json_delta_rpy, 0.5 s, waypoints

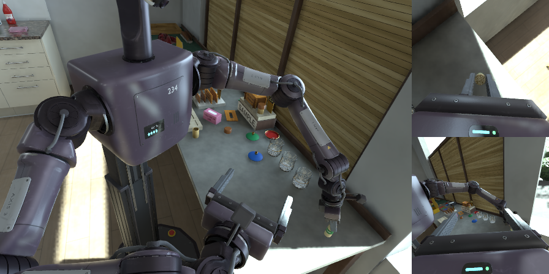R 464 -44 1326, -20 98 -7, 98 20 -6, 110. L 630 387 887, 34 10 -93, 28 -96 0, 25. Base. Camera 581 -358 1691, -49 62 -61, 75 66 6

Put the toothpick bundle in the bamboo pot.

{"right": {"position": {"x": -0.5, "y": 0.0, "z": 0.2}, "rotation": {"roll": 0.0, "pitch": -0.1, "yaw": 0.0}}, "left": {"position": {"x": -115.1, "y": -146.2, "z": 69.4}, "rotation": {"roll": -0.2, "pitch": 0.2, "yaw": -17.0}, "grip": 0.20}, "base": {"forward": -0.3, "left": 0.0, "turn_left": 0.0}}
